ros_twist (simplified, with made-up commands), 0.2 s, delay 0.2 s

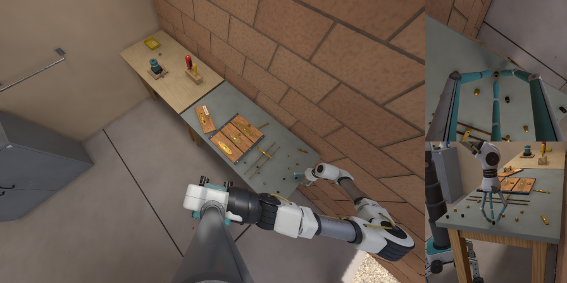R 291 -592 31, 0 0 -100, -81 58 0, 26, tips 0 -19 200, 17 10 200, -17 10 200. Base. Camera 30 -2 1123, 35 8 -93, 21 -98 -1

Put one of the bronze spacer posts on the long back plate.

twist: {linear: {x: -0.002, y: 0.000, z: -0.015}, angular: {x: 0.00, y: 0.00, z: 0.00}}
gripper: {position: 0.026}
thumb: {thumb_x: 0.000, thumb_y: 0.000, thumb_z: 0.000}
index: {index_x: 0.000, index_y: 0.000, index_z: 0.000}
middle: {middle_x: 0.000, middle_y: 0.000, middle_z: 0.000}
cmd_vel: {linear: {x: 0.000, y: 0.000}, angular: {z: 0.00}}
